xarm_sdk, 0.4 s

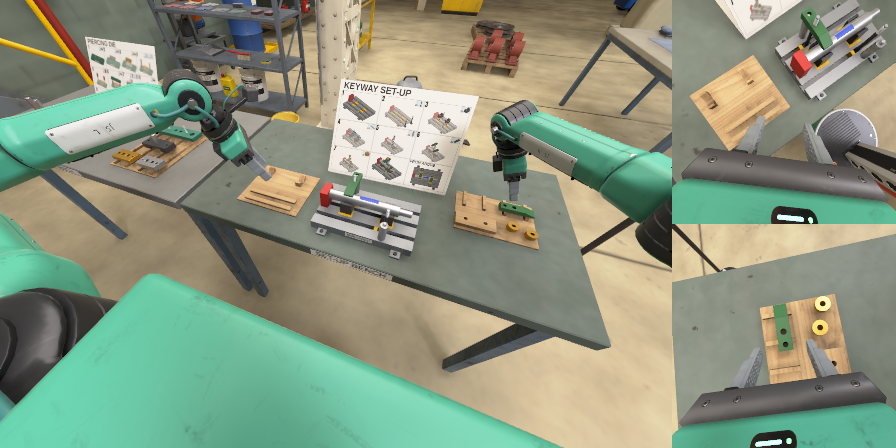R 786 -268 97, 0 -47 -88, -100 0 0, 65. L 509 375 191, 30 -30 -90, -71 -71 0, 55. Base. Camera 127 29 561, 59 23 -78, 36 -93 0
right.set_servo_cartesian([785.8, -268.0, 97.1, -179.9, -27.8, -89.9])
right.set_gripper_position(500)
left.set_servo_cartesian([508.8, 374.8, 190.8, -179.8, -25.3, -44.9])
left.set_gripper_position(423)
base.move(0.0, 0.0, 0.0)

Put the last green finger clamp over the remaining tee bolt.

right.set_servo_cartesian([786.7, -270.8, 92.9, -179.6, -27.9, -90.1])
